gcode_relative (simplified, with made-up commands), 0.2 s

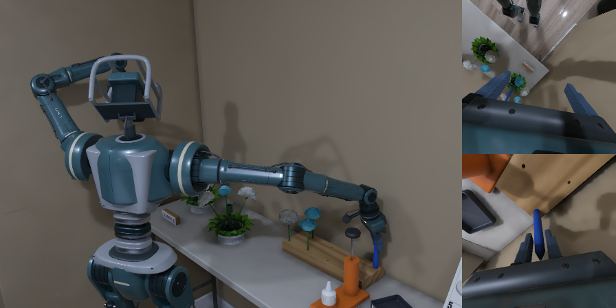R 336 -784 141, 14 -23 -96, 85 52 0, 25. L 340 241 575, 0 0 -100, 0 100 0, 110. Base. Camera -1234 -926 1037, 86 38 -33, 39 -92 -5

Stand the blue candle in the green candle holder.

T1 G91 G1 X-1.0 Y-0.4 Z0.3 A0.0 B0.0 C0.0 S20.1
